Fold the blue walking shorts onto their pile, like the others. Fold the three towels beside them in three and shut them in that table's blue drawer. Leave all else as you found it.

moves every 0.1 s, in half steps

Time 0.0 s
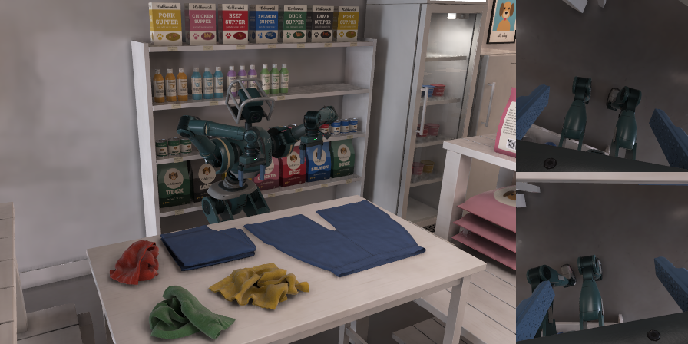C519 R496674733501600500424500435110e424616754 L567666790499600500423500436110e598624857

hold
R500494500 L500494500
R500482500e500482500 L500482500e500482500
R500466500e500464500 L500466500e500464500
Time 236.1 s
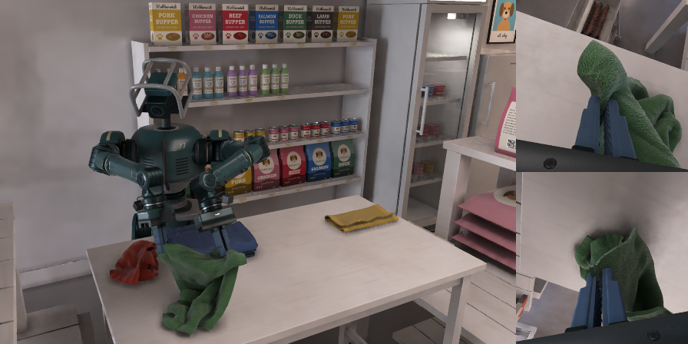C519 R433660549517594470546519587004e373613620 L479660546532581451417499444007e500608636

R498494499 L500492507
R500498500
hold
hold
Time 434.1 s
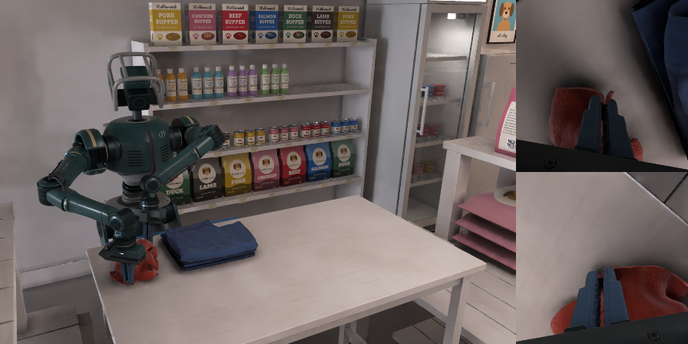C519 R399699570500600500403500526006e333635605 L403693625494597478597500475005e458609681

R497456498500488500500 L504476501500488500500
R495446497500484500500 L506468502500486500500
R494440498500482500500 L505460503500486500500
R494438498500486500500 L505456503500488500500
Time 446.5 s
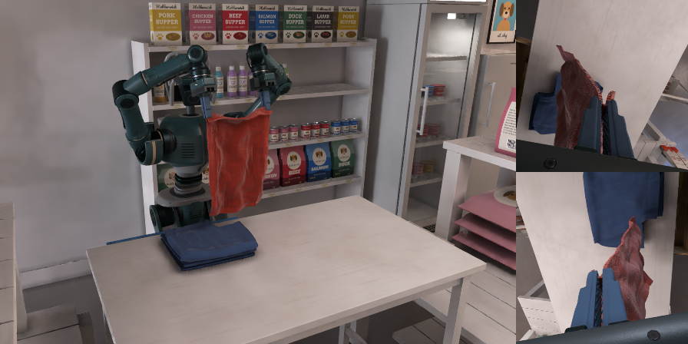C519 R460582648516595474449531580004e383566665 L512582681517595474551469420005e526567754

B503542493
B503541493
B504541493
B504541493
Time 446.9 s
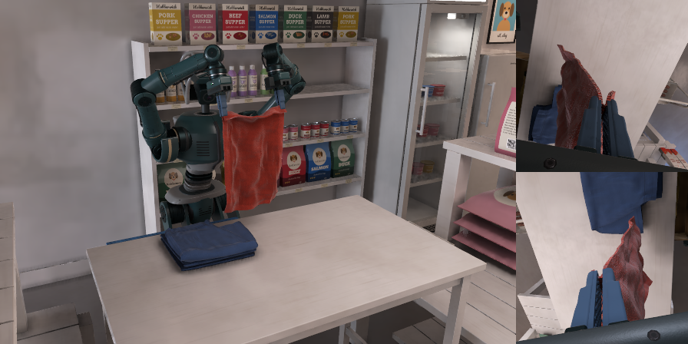C519 R473582656516595473451531581004e397566674 L525582688516595474549469419005e542567760

B504541493
B503540493
B503539493
B503538494
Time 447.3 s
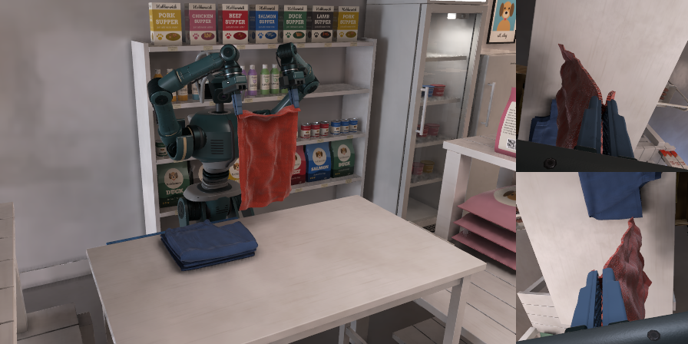C519 R486582663515595473452531582004e410566682 L539582693516595473547469418005e557567766

B503537494
B503536494
B503534494
B503532494
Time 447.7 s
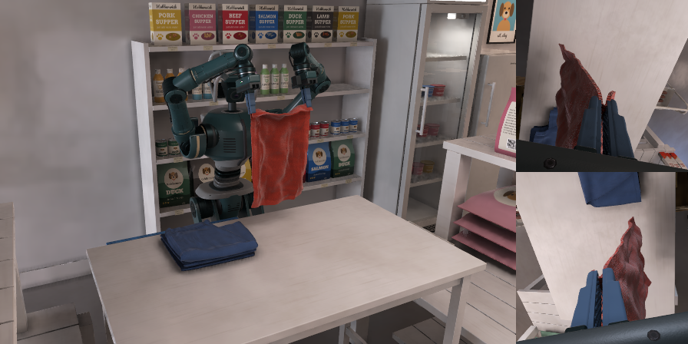C519 R498582669515595473454531583004e422566690 L551582698515595473546469417005e571567770

B503531495
B503529495
B502527495
B502525495
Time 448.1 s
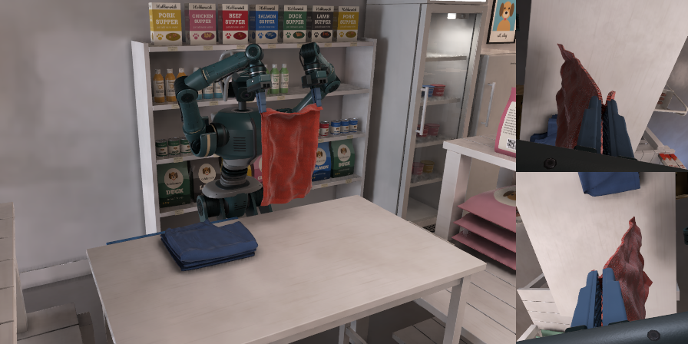C519 R507582673514595473455531584004e432566695 L561582702515595473545469416005e582567774

B502523496
B502521497
B501518497
B501515497
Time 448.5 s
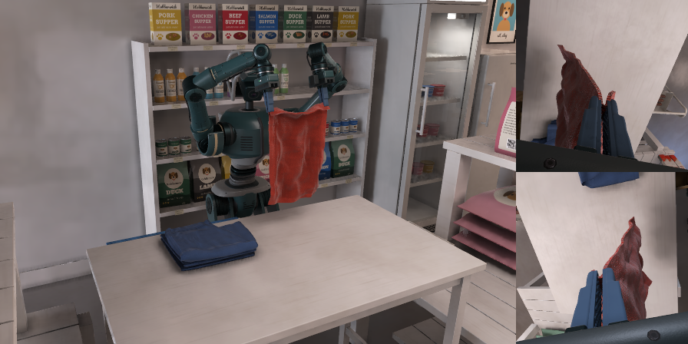C519 R514582676514595473456531584004e440566700 L568582704514595473544469416005e590567776

B501513498
B501511498
B501508499
B501505499
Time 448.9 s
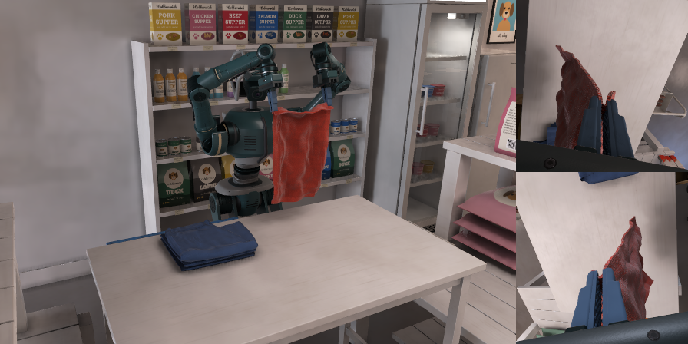C519 R517582678514595472456531584004e444566702 L572582706514595473544469415005e594567778

hold
hold
hold
hold
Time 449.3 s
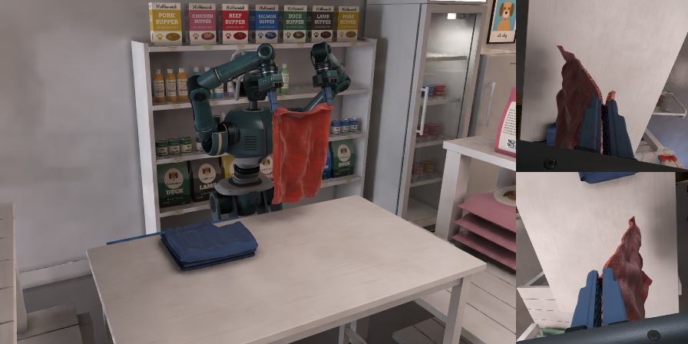C519 R517582677514595473456531584004e444566702 L572582705514595473543469415005e595567778

hold
hold
R499500502 L499500502
R496502509 L497502508
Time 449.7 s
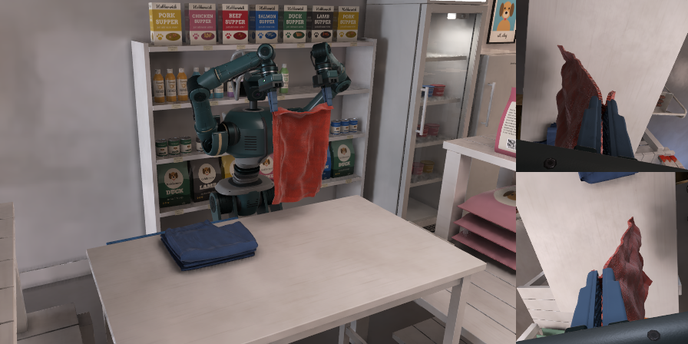C519 R517582678514595473456531584004e444566702 L572582706514595473543469415005e595567778

R491502516502500501500 L491502516502500501500
R485504528503500502500 L486504527503500502500
R480508538506502502500 L482508536505502503500
R476514547508502503500 L476512544508502503500
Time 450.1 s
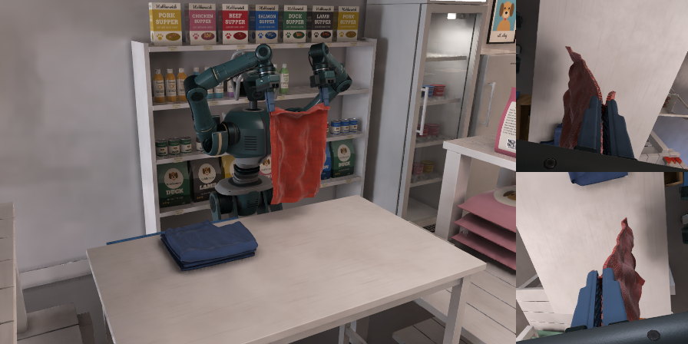C519 R514583684513596475456528585004e441566702 L569584712513596475544472414005e596568780

R474516553508502503500 L474514550508502503500
R473518552508502503500 L473518552508502503500
R473520552507502505500 L474520550507500505500
R474522550508500506500e477498508 L474522547508500506500e510502524
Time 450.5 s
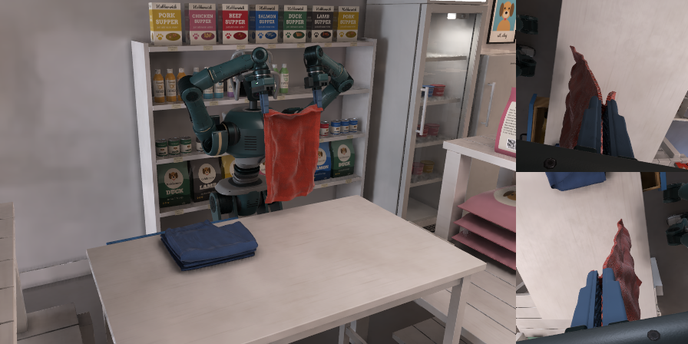C519 R509588695510597479456523587004e436566703 L563588722511597479544477413005e599568785

R474522550509500504500 L474522547508500506500e509500526
R475526549509502504500 L475524549509502504500
R475528549509502504500 L476528547508502503500
R476532547509500504500 L476532544508500506500
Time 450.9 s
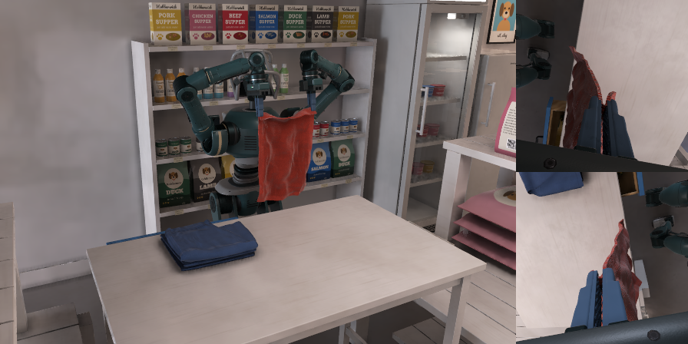C519 R504593705507599485456517588004e431566704 L558593733508599485544483412005e602569790

R476534544508500503500 L476534544508500506500
R479532539508500503500 L477532540507500505500
R483528534507500505500 L480528535506500502500
R487524525505500503500 L487522525506500502500
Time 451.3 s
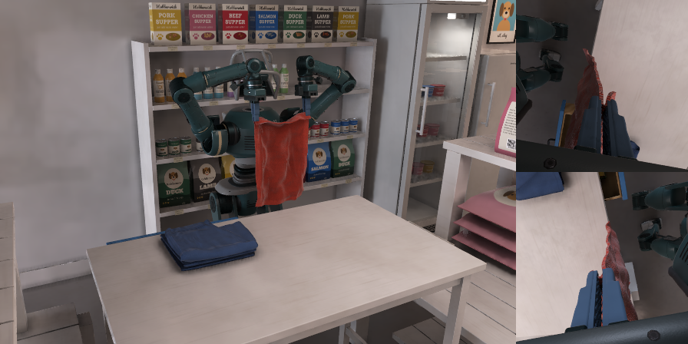C519 R500600713505599489456512589004e427568704 L554600741506599489544488411005e604570793

R490518517503500502500e489500505 L493516517
R494508508 L496510509503500502500
hold
hold
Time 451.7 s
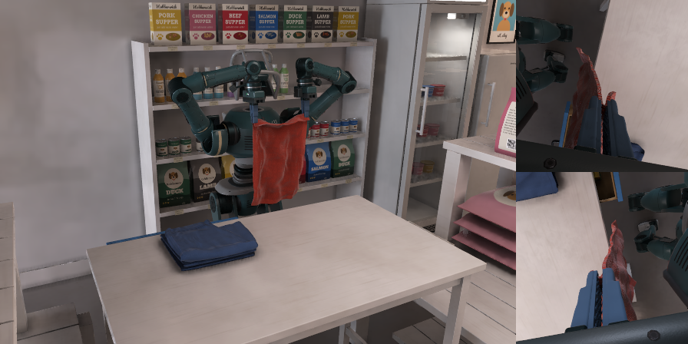C519 R499601715504599490456511589004e426568704 L553602742505599491545490411005e605571793

R500500500
hold
hold
hold
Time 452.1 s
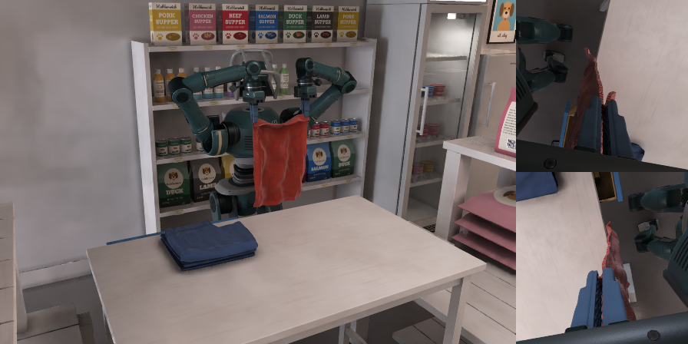C519 R499601715504599490456511589004e426568704 L554601742505599491545490411005e605571793

hold
hold
hold
hold
